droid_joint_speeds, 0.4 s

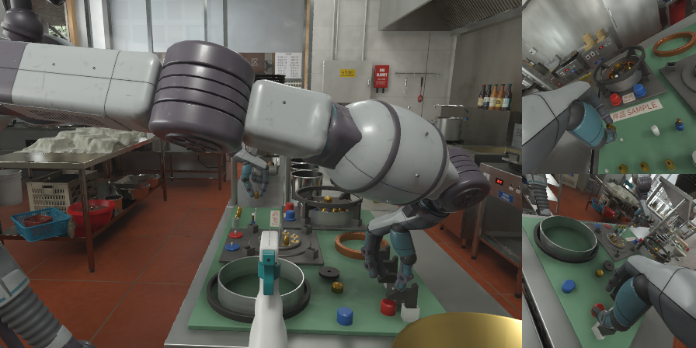R joints 109 25 -113 45 -38 76 76, 853 -186 97, 3 -3 -100, -37 93 -4, 45, tips 22 25 153, 30 91 155, 6 91 155. L joints 116 82 -117 117 41 -45 67, 628 459 98, 5 0 -100, -99 -13 -5, 2, tips 22 -42 153, 24 -73 154, 9 -55 79. Torso joints 483. Camera 530 -849 466, 9 97 -22, 100 -9 1

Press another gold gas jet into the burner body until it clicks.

[0.03, 0.02, 0.00, 0.05, 0.00, -0.01, 0.02, 0.55, 0.000, 0.000, 0.000, 0.000, 0.000, 0.000, 0.000, 0.000, 0.000, 0.19, -0.39, -0.02, 0.14, 0.07, -0.38, 0.34, 1.00, 0.000, 0.000, 0.000, 0.000, 0.000, 0.000, 0.000, 0.000, 0.000, -0.007]
